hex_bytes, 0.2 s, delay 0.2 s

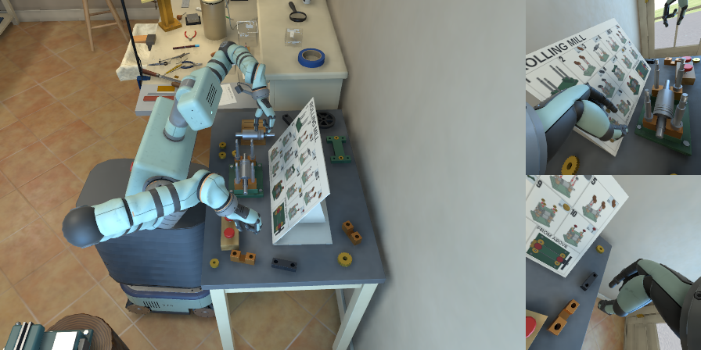R -40 930 611, 0 100 0, 97 0 -23, 17, tips 13 19 104, 13 60 106, 5 37 62. L -6 966 1053, -28 89 -36, -79 0 62, 16, tips 13 -19 104, 13 -60 105, 6 -36 62. Base. Camera 1113, 0 75 66, 100 0 0

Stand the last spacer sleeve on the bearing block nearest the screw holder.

802805802800800800CBC8008008008008008008008008007AA8037B18007E2820C8380A8178008017ED7FA800800800800800800
